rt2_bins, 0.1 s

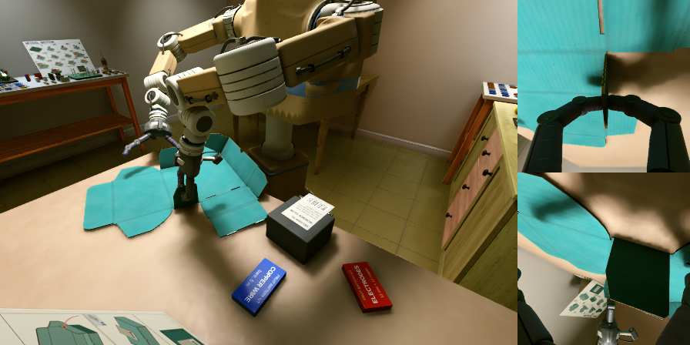R 420 -110 46, 25 71 -66, -95 5 -31, 126, tips 0 -101 126, 0 102 128. L 400 115 43, 26 -13 -96, 5 99 -13, 0, tips 0 10 130, 0 -4 130. Base. Camera 485 678 465, -43 -72 -54, -87 50 2

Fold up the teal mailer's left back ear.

0 132 130 128 128 127 128 0 128 128 128 128 128 128 128 128 128 128 128 128 255 128 128 128 128 128 128 128 128 128
